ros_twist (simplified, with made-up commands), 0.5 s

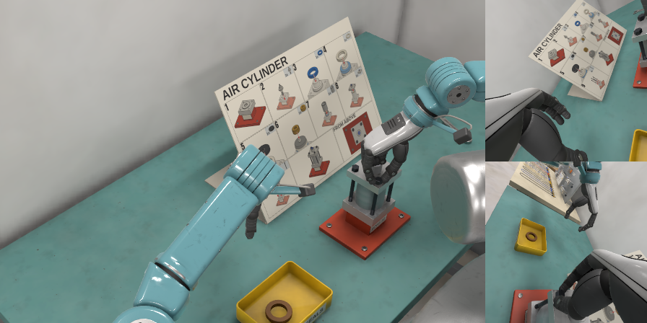R 481 -81 169, 0 -1 -100, 41 91 -1, 1, tips 15 36 123, 16 58 125, 6 44 64. L 525 189 171, 0 0 -100, -96 28 0, 57, tips 15 -10 124, 21 -83 126, 4 -83 125. Base. Camera -159 616 1005, 64 -40 -66, -52 -85 0

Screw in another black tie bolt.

right_twist: {linear: {x: 0.000, y: 0.000, z: -0.001}, angular: {x: 0.01, y: 0.00, z: -1.97}}
right_gripper: {position: 0.000}
right_thumb: {thumb_x: 0.000, thumb_y: 0.000, thumb_z: 0.000}
right_index: {index_x: 0.000, index_y: 0.000, index_z: 0.000}
right_middle: {middle_x: 0.000, middle_y: 0.001, middle_z: -0.002}
left_twist: {linear: {x: 0.000, y: 0.000, z: 0.000}, angular: {x: 0.00, y: 0.00, z: 0.00}}
left_gripper: {position: 0.058}
left_thumb: {thumb_x: 0.000, thumb_y: 0.000, thumb_z: 0.000}
left_index: {index_x: 0.000, index_y: 0.000, index_z: 0.000}
left_middle: {middle_x: 0.000, middle_y: 0.000, middle_z: 0.000}
cmd_vel: {linear: {x: 0.000, y: 0.000}, angular: {z: 0.000}}
